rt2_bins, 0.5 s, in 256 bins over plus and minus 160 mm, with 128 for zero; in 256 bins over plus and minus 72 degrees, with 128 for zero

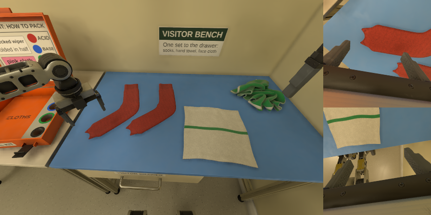R 335 -342 1109, 0 0 -100, 0 -100 0, 110. L 436 290 900, 0 0 -100, 64 -77 0, 110. Base. Head 0 48. Camera 119 0 1294, 67 0 -74, 0 -100 0

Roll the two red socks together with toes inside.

0 128 128 128 128 128 128 0 128 127 114 128 128 128 93 128 128 128 128 128
